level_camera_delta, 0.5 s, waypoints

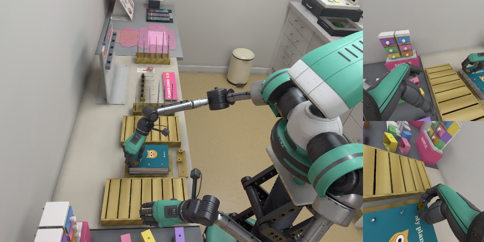R -114 963 823, 0 100 1, -59 1 -80, 18, tips 15 32 124, 24 65 125, 6 64 126, -10 41 66, -21 39 59. L 6 830 526, -10 83 55, 99 1 16, 96, tips 15 12 123, 21 -106 124, 4 -106 125, -13 -107 122, -28 -104 102. Base. Camera 1001, 6 65 75, 100 -9 0

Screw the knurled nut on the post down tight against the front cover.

R502500500500569500483t504534484i497481493m499481491r500500495l502500496 L500500500 B500500500
